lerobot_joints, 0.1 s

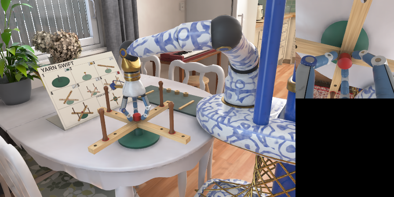R joints 77 -63 98 105 65 77 109, 340 353 97, -2 0 -100, -27 -96 1, 38, tips 0 -27 146, 24 13 147, -23 14 146. Torso joints 461. Base. Camera -236 958 499, 60 -71 -37, -78 -63 -6
{"j1.pos": 77.3, "j2.pos": -63.0, "j3.pos": 98.0, "j4.pos": 104.5, "j5.pos": 65.1, "j6.pos": 77.4, "j7.pos": 108.8, "grip.pos": 27, "thumb_x.pos": 0.0, "thumb_y.pos": -26.7, "thumb_z.pos": 146.4, "index_x.pos": 24.0, "index_y.pos": 13.5, "index_z.pos": 146.8, "middle_x.pos": -22.9, "middle_y.pos": 13.8, "middle_z.pos": 146.5, "t1.pos": 461.0, "forward.pos": 0.0, "left.pos": 0.0, "turn_left.pos": 0.0}

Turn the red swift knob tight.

{"j1.pos": 77.6, "j2.pos": -59.9, "j3.pos": 100.9, "j4.pos": 104.7, "j5.pos": 62.4, "j6.pos": 74.2, "j7.pos": 84.2, "grip.pos": 28, "thumb_x.pos": 0.0, "thumb_y.pos": -26.9, "thumb_z.pos": 146.4, "index_x.pos": 23.9, "index_y.pos": 13.1, "index_z.pos": 146.8, "middle_x.pos": -23.8, "middle_y.pos": 13.9, "middle_z.pos": 146.5, "t1.pos": 461.4, "forward.pos": -0.1, "left.pos": 0.1, "turn_left.pos": 0.0}
